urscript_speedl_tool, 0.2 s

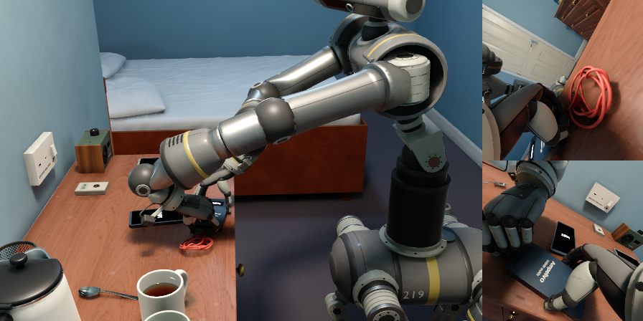R -85 639 1129, -3 98 -22, -99 0 13, 60, tips 12 -1 104, 17 72 105, 3 72 105, -11 72 102, -24 71 92. L -95 649 1034, 17 94 30, -98 14 12, 0, tips 15 -30 91, 15 -48 94, 5 -38 53, -9 -36 47, -18 -35 43. Camera 653, -1 41 91, 100 2 0

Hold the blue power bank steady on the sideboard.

speedl(in_tool([0.004, -0.005, -0.004, 0.00, 0.00, 0.00]), a=5) # right
rq_move(112) # right
set_thumb([0.000, 0.000, 0.000]) # right
set_index([0.000, 0.000, 0.000]) # right
set_middle([0.000, 0.000, 0.000]) # right
set_ring([0.000, 0.000, 0.000]) # right
set_little([0.000, 0.000, 0.000]) # right
speedl(in_tool([-0.011, 0.003, 0.003, -0.07, 0.01, 0.22]), a=5) # left
rq_move(255) # left
set_thumb([0.000, 0.000, 0.000]) # left
set_index([0.000, 0.000, 0.000]) # left
set_middle([0.000, 0.000, 0.000]) # left
set_ring([0.000, 0.000, 0.000]) # left
set_little([0.000, 0.000, 0.000]) # left
